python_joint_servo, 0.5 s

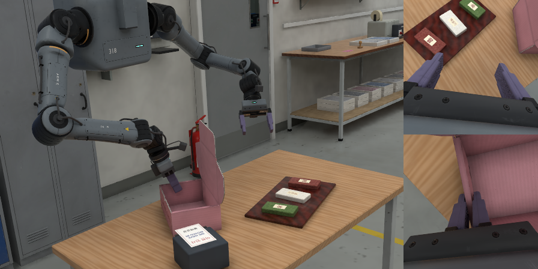R joints 28 36 -82 108 -32 -53 -112, 299 -37 849, 24 28 -93, 75 -66 0, 13. L joints -11 55 -5 109 -51 -7 -138, 438 300 987, 45 -53 -72, -76 -65 0, 94. Torso joints 575. Base. Camera 1331 -1231 1502, -58 76 -28, 81 59 -6
right.servo_j([0.481, 0.630, -1.432, 1.893, -0.555, -0.920, -1.950])
right.gripper.move(0.013)
left.servo_j([-0.183, 0.968, -0.081, 1.900, -0.882, -0.126, -2.417])
left.gripper.move(0.094)
torso.move(0.575)
base.move(0.000, 0.000, 0.000)

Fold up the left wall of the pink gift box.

right.servo_j([0.395, 0.400, -1.313, 1.742, -0.466, -1.197, -1.692])
right.gripper.move(0.000)
left.servo_j([-0.184, 0.969, -0.079, 1.900, -0.883, -0.124, -2.417])
